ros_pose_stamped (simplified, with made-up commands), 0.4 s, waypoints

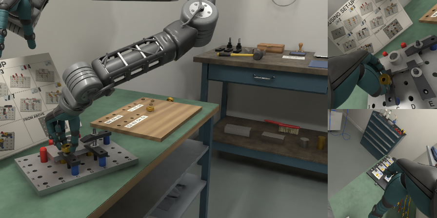R 634 -48 370, 0 0 -100, 100 0 0, 96, tips 15 -12 123, 21 106 124, 4 106 125, -13 107 122. L 482 -41 86, 0 0 -100, 43 91 0, 25, tips 16 -27 124, 24 -68 126, 6 -67 125, -11 -44 56. Base. Camera 1220 391 471, -92 -21 -32, -22 97 1
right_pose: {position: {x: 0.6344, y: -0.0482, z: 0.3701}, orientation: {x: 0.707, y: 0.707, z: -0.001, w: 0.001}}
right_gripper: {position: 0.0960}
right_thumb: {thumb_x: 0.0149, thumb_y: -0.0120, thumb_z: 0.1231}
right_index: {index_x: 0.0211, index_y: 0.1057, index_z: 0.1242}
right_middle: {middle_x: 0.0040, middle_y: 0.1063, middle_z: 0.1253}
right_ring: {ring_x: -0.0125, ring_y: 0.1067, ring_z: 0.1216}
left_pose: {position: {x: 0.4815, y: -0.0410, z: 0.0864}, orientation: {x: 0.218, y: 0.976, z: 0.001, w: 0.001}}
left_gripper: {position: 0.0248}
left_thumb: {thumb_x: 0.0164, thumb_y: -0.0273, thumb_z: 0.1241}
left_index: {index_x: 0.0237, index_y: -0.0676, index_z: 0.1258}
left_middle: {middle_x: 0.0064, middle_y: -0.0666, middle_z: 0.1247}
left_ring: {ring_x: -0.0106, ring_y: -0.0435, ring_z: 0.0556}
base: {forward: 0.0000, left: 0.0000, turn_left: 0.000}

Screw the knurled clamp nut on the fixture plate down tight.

right_pose: {position: {x: 0.6344, y: -0.0476, z: 0.3705}, orientation: {x: 0.707, y: 0.707, z: 0.000, w: 0.000}}
left_pose: {position: {x: 0.4825, y: -0.0391, z: 0.0864}, orientation: {x: 0.006, y: 1.000, z: 0.007, w: 0.000}}
left_gripper: {position: 0.0338}
left_thumb: {thumb_x: 0.0165, thumb_y: -0.0228, thumb_z: 0.1242}
left_index: {index_x: 0.0241, index_y: -0.0722, index_z: 0.1259}
left_middle: {middle_x: 0.0064, middle_y: -0.0714, middle_z: 0.1249}
left_ring: {ring_x: -0.0095, ring_y: -0.0423, ring_z: 0.0566}
base: {forward: -0.0001, left: 0.0000, turn_left: 0.000}
